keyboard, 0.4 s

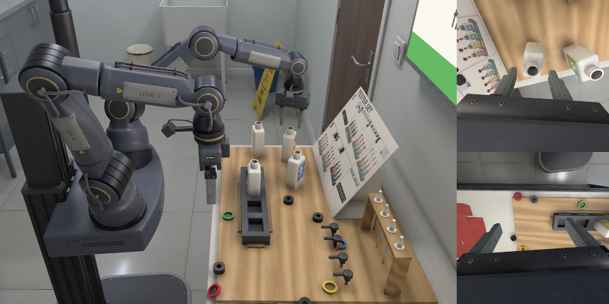R -44 596 808, 0 100 0, -9 0 100, 110. L 222 737 1359, 0 100 0, -93 0 36, 54. Base. Camera 907, 0 53 85, 100 0 0

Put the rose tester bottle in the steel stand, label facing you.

L> f31 s1 e1
